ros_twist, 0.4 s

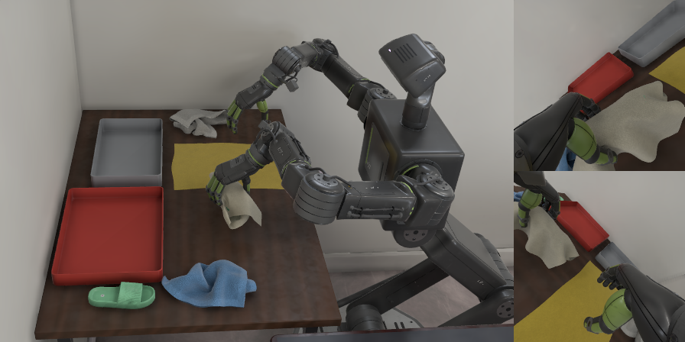R 402 -246 968, 1 -1 -100, 98 21 1, 69, tips 15 5 124, 21 89 125, 4 89 125, -13 90 121, -27 91 108. L 483 15 914, 7 0 -100, -100 0 -7, 61, tips 16 3 124, 21 -74 126, 4 -72 125, -13 -66 121, -27 -68 110. Base. Camera 618 1390 1935, -12 -82 -56, -99 11 6

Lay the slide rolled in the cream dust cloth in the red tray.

right_twist: {linear: {x: 0.017, y: 0.000, z: -0.007}, angular: {x: 0.00, y: 0.01, z: 0.00}}
right_gripper: {position: 0.070}
right_thumb: {thumb_x: 0.000, thumb_y: 0.000, thumb_z: 0.000}
right_index: {index_x: 0.000, index_y: 0.000, index_z: 0.000}
right_middle: {middle_x: 0.000, middle_y: 0.000, middle_z: 0.000}
right_ring: {ring_x: 0.000, ring_y: 0.000, ring_z: 0.000}
right_little: {little_x: 0.000, little_y: 0.000, little_z: 0.000}
left_twist: {linear: {x: 0.016, y: 0.001, z: -0.010}, angular: {x: 0.01, y: 0.01, z: 0.00}}
left_gripper: {position: 0.046}
left_thumb: {thumb_x: 0.000, thumb_y: 0.000, thumb_z: 0.000}
left_index: {index_x: 0.000, index_y: 0.000, index_z: 0.000}
left_middle: {middle_x: 0.000, middle_y: 0.000, middle_z: 0.000}
left_ring: {ring_x: 0.000, ring_y: 0.000, ring_z: 0.000}
left_little: {little_x: 0.000, little_y: 0.000, little_z: 0.000}
cmd_vel: {linear: {x: 0.215, y: 0.000}, angular: {z: 0.008}}
